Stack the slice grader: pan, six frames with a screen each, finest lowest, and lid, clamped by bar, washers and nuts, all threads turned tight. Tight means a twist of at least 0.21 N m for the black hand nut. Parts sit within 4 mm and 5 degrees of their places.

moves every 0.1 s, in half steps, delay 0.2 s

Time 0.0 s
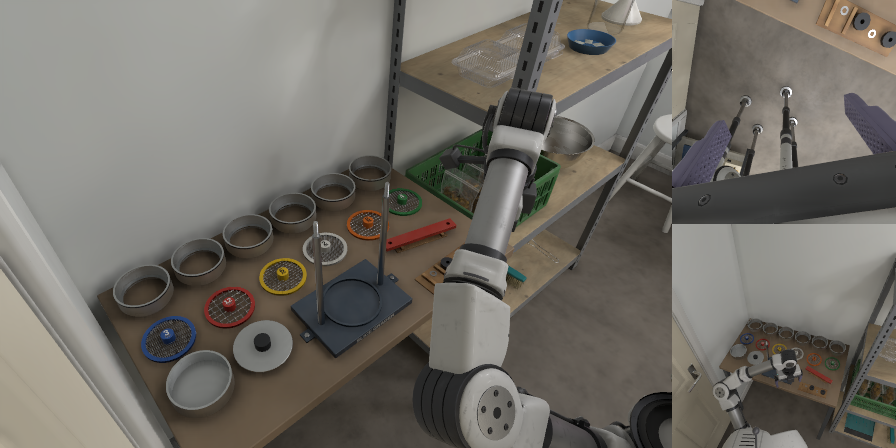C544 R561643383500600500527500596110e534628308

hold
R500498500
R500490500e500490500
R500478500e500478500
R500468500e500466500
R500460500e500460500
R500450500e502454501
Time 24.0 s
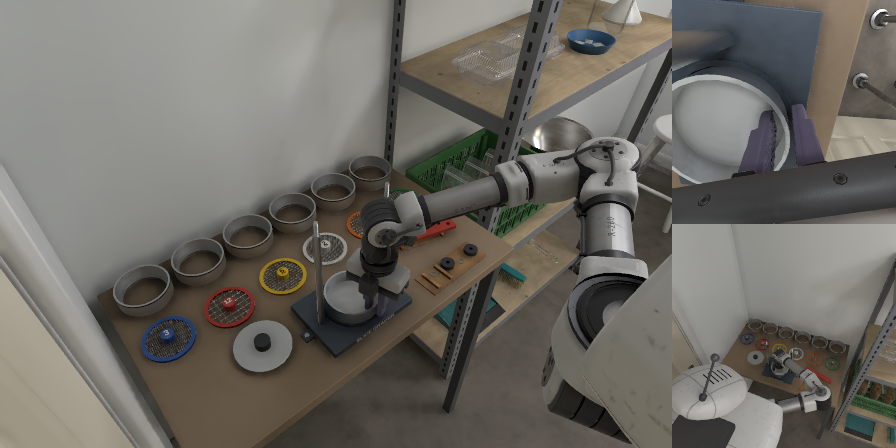C544 R518699394500600500584500445017e605619399

R502424501
R502406501
R501398503
R499394502
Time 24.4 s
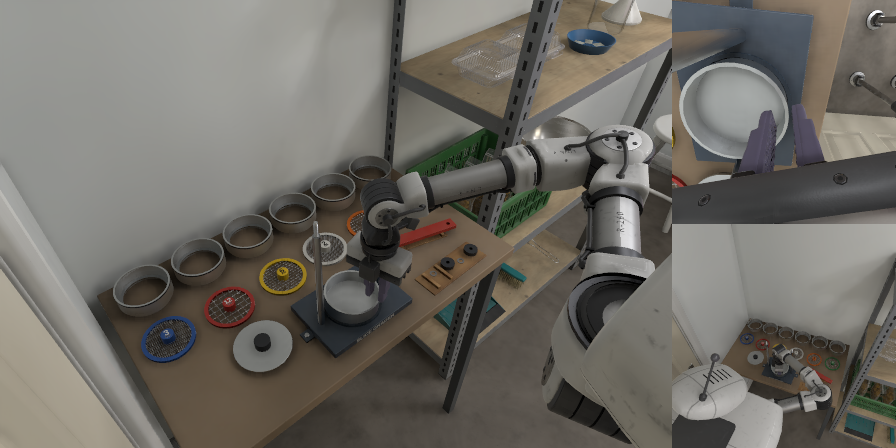C544 R518686394500600500584500445017e606613397

R499394502
R491406509
R479424518500500500507
R461454534
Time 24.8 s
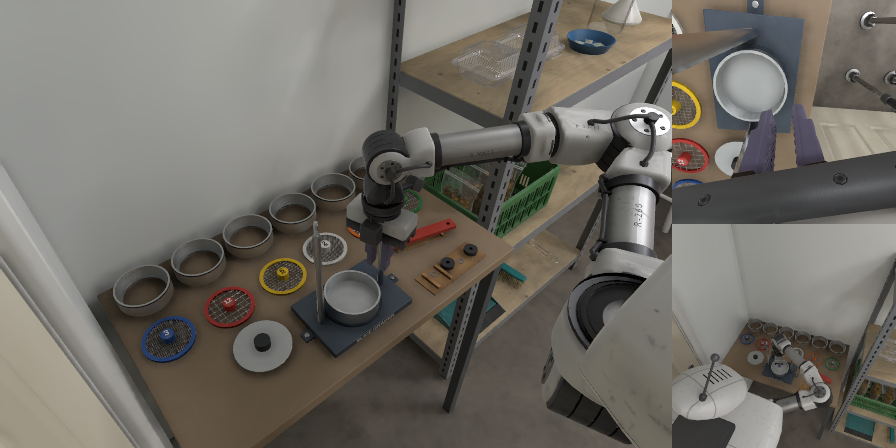C544 R518663395500600500584500445017e608602394

R443482546
R430506558
R421520562
R417528564
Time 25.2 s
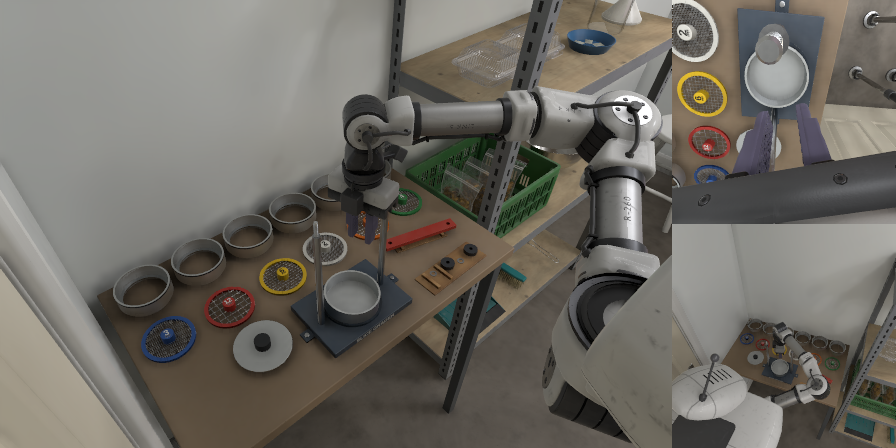C544 R508655402500600500584500445024e600598396

R416530566
R418530567
R418528567
R418528567
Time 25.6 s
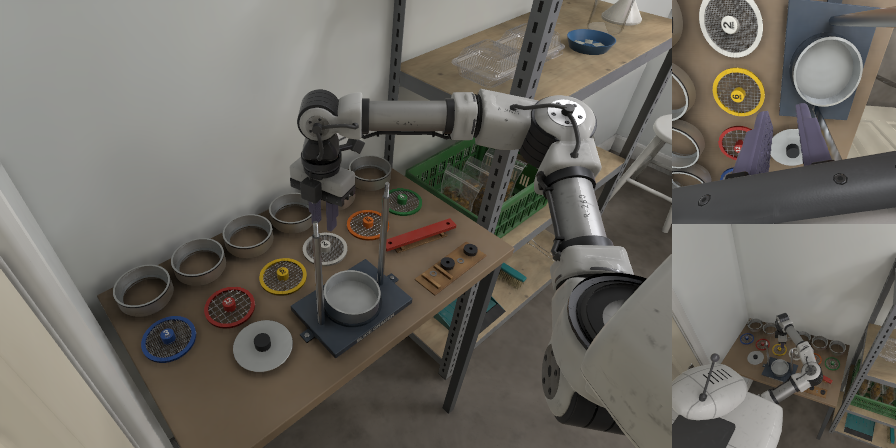C544 R491660416500600499584500445024e582602401

R416528566
R416530566
R418530567
R426538562503500499500
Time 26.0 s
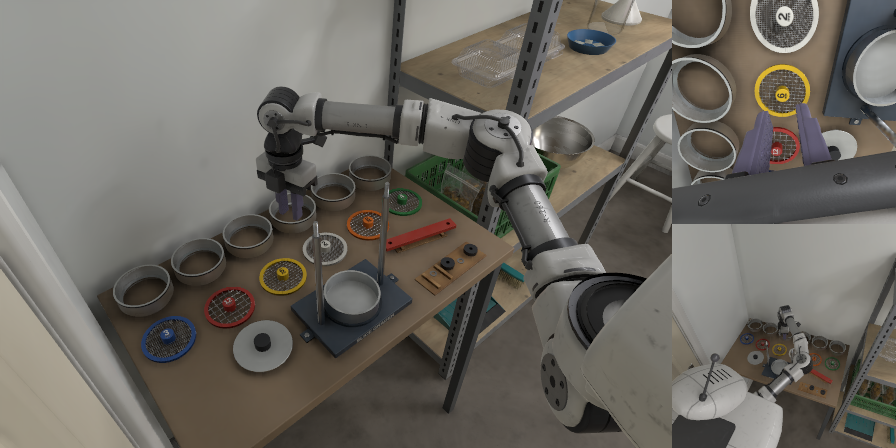C544 R473665431500600499584500445024e561608402

R436548552
R459554534
R478552520
R493538510
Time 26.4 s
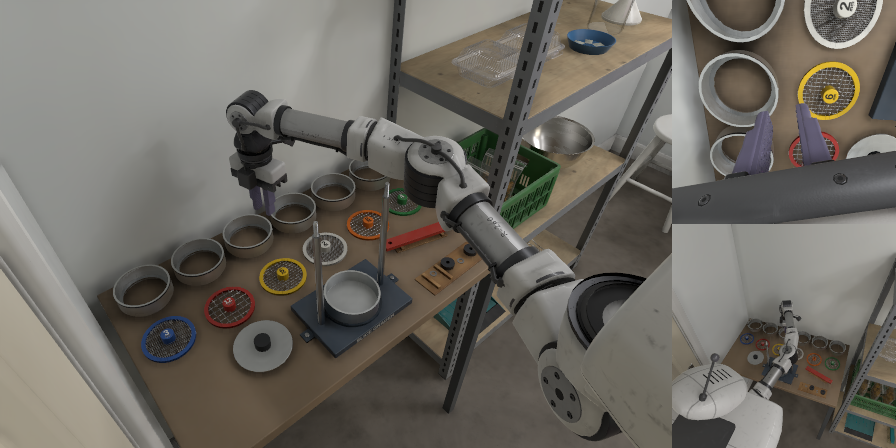C544 R458674442500600499583499445024e537616397

R498522504
R499512502
hold
hold
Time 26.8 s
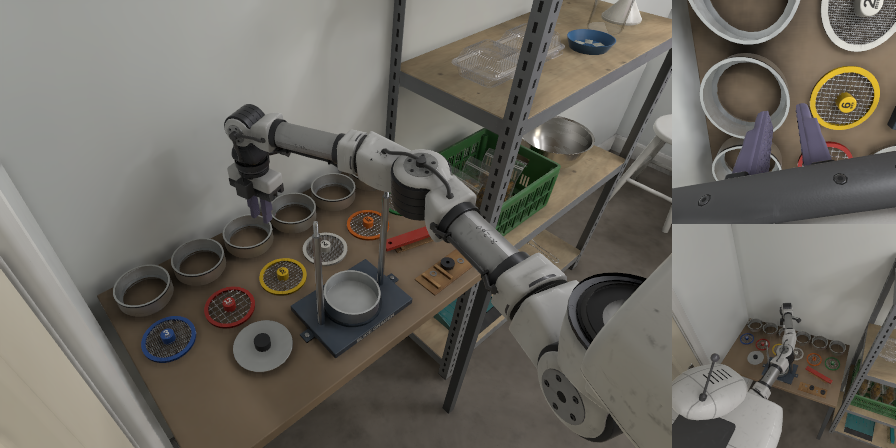C544 R457681444500600500584500445024e532621395

hold
Re498490499
Re497480496
Re494472494
Re495472493
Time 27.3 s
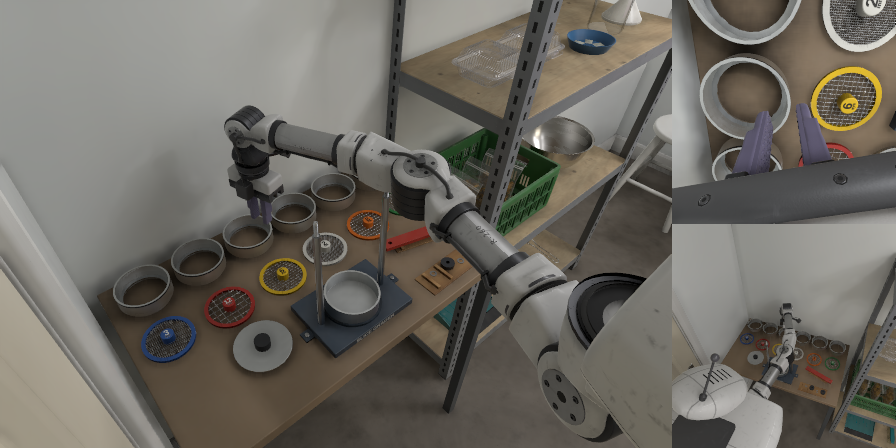C544 R457681444500600500584500445024e532621395

Re493472492
Re491474491
R502500501e490472490
Re488474489
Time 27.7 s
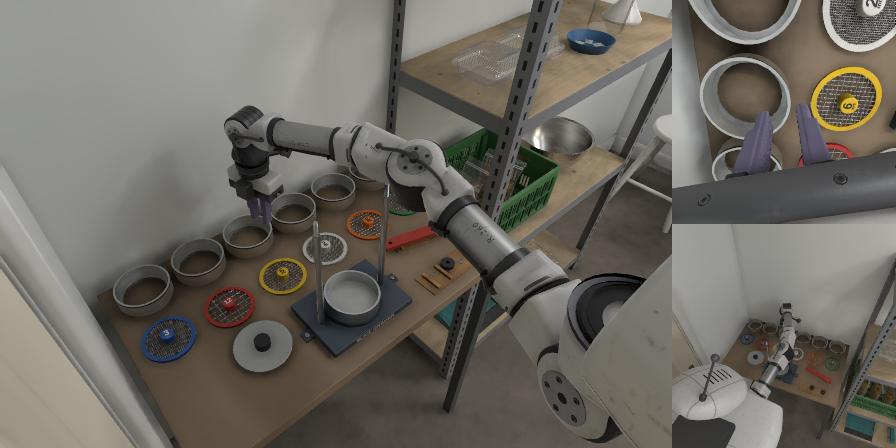C544 R457681444500600500584500445024e531615393

Re490480490
hold
hold
hold
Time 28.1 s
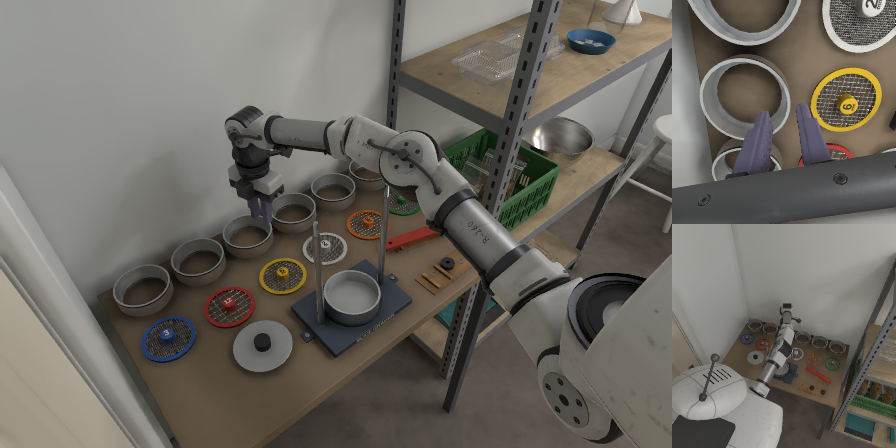C544 R457681444500600500584500445024e528610391

R500512500
R500524500500502500500
R498536499e501526507
R498542499e504534509
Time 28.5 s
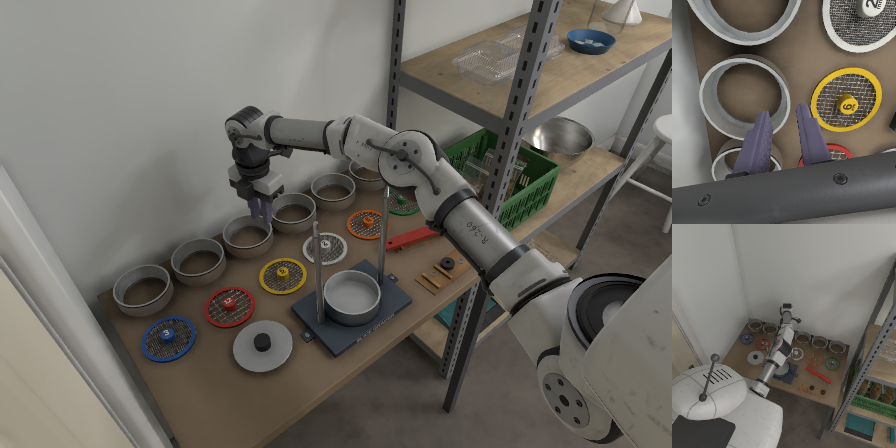C544 R457682444500600500584500445024e528610391

R500536500e503528506
R500522500e503518504
hold
hold
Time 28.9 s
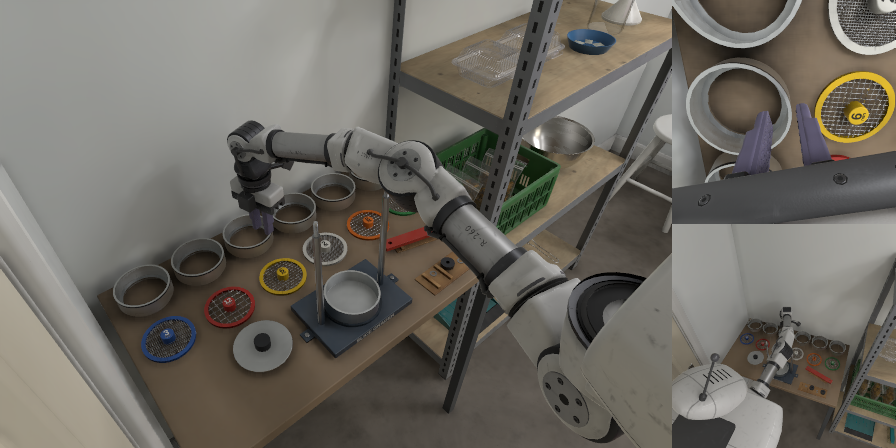C544 R456690444500600500583500444024e529616392

hold
R503512495
R505524491
R504536493
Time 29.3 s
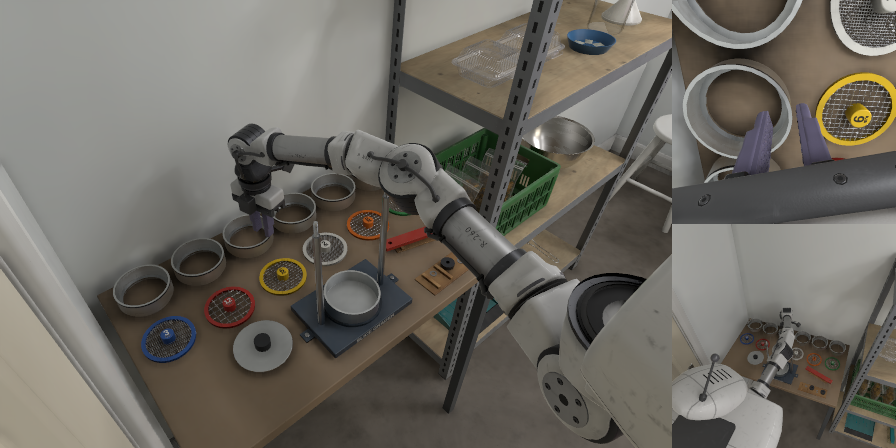C544 R456691444500600500583500444024e529617392

R502540496
R501534498
R500522500
hold
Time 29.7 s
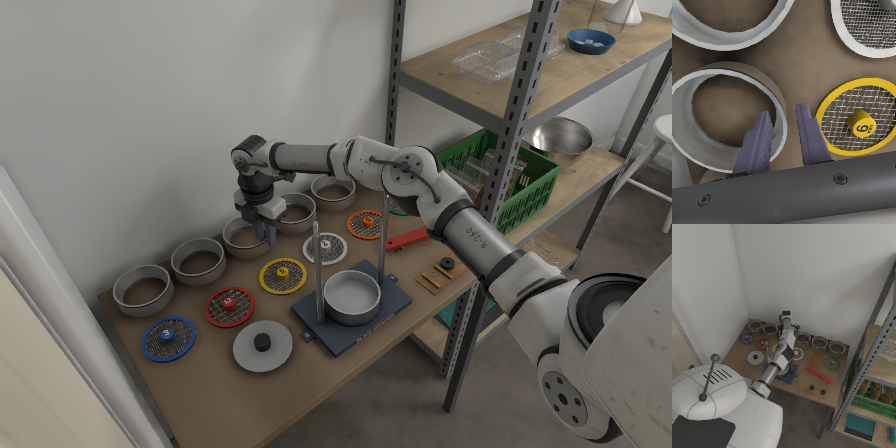C544 R457697443500600500583500444024e530619393

R500502500
R500500500500500500476
hold
hold
hold
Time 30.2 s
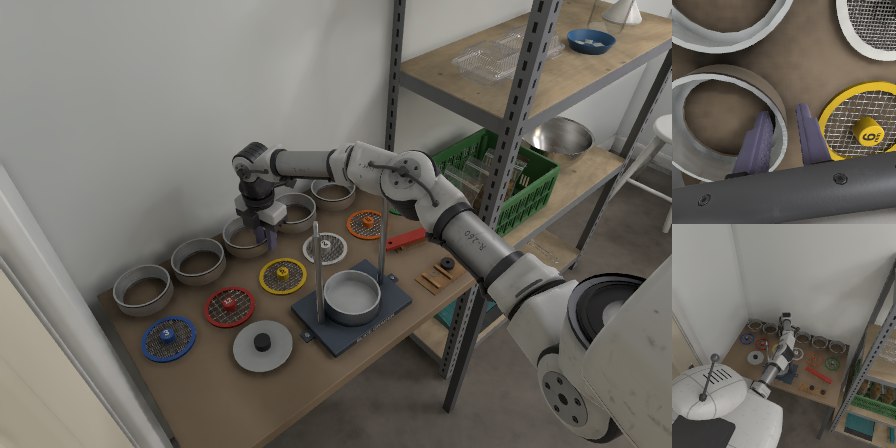C544 R457700443500600500583500444024e530621393

hold
hold
hold
hold
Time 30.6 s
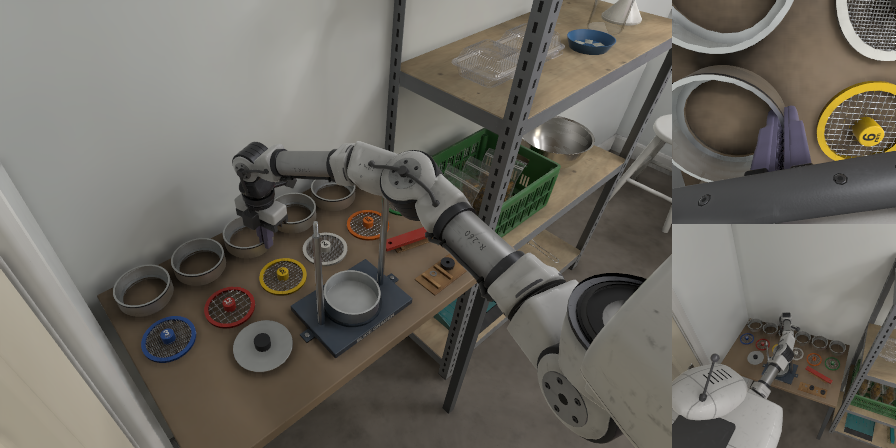C544 R457700443500600500583500444003e530621393

R500488500
R500472500
R500446500
R504424497
R517416486
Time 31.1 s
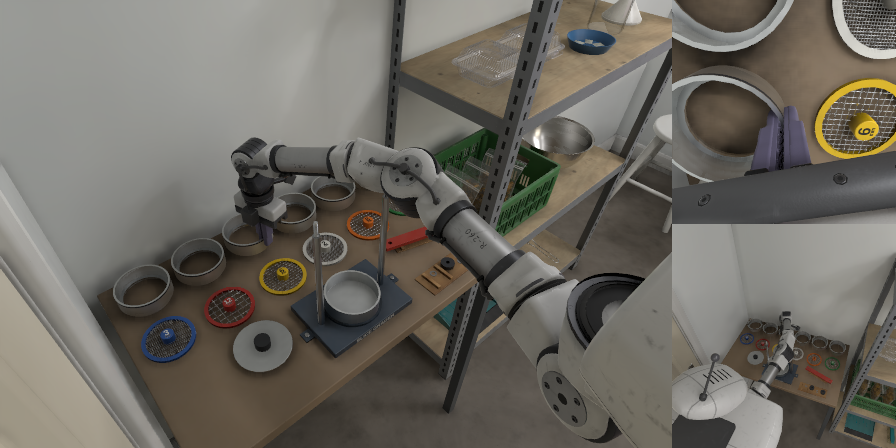C544 R457696443500600500583500445003e530619393

R535422473
R555436457e588430518
R571448445e605442520
R576456439e612464520
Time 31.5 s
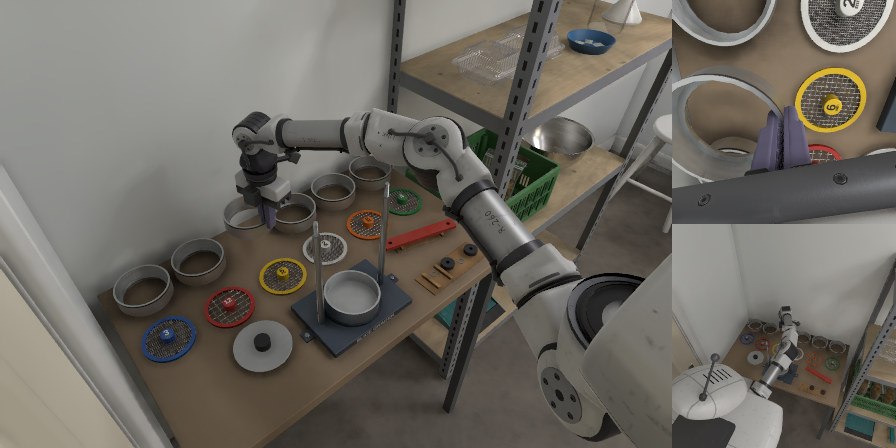C544 R462680439500600501583500445003e537607395

R577458437e610486519
R577460437e610502516
R579460438e602504510
R579460438e598508503
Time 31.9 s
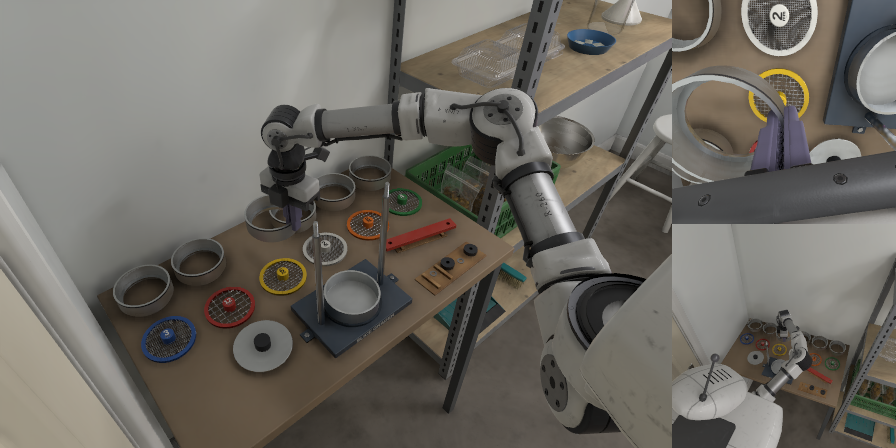C544 R478671426500600501583500445003e560598399

R579458438e593502496
R577460437e588508493
R576460439e585502487
R578462440
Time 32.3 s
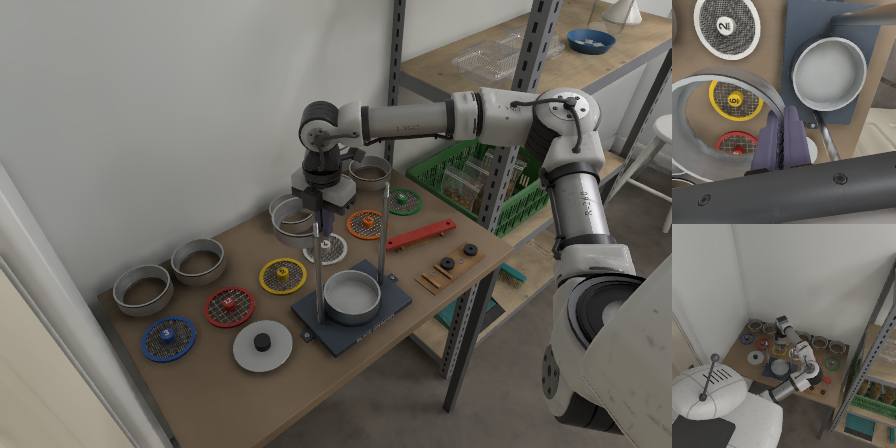C544 R495662412500600501583500444003e582599400

R575466441
R564486448
R549512460
R530546473497500501500
